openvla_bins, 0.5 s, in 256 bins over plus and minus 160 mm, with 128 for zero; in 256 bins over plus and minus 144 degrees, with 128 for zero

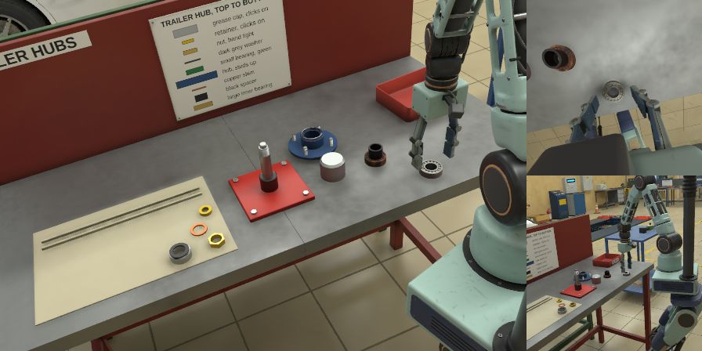R 385 -48 1132, 13 77 63, 92 -33 21, 73. Base. Camera 1619, -13 -77 -62

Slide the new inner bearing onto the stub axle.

132 143 139 128 128 128 135 128 128 128
